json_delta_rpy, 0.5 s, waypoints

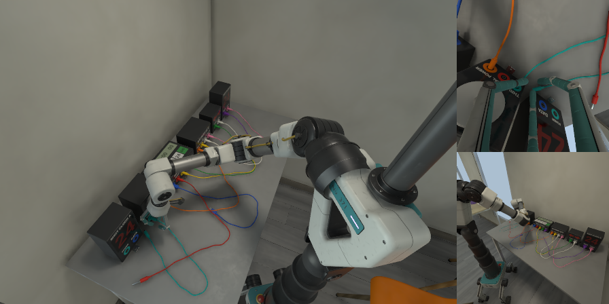R 522 -328 67, 20 -11 -97, 42 91 -1, 24, tips 0 -19 200, 16 9 200, -16 9 199. Base. Camera 370 202 1029, -17 -66 -73, -98 21 4

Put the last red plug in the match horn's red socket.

{"arm": {"position": {"x": 19.8, "y": 83.0, "z": 20.2}, "rotation": {"roll": 3.7, "pitch": -0.6, "yaw": 21.5}, "thumb": {"thumb_x": 0.0, "thumb_y": 0.3, "thumb_z": 0.0}, "index": {"index_x": 0.5, "index_y": 0.1, "index_z": -0.1}, "middle": {"middle_x": -0.3, "middle_y": 0.2, "middle_z": 0.1}}}
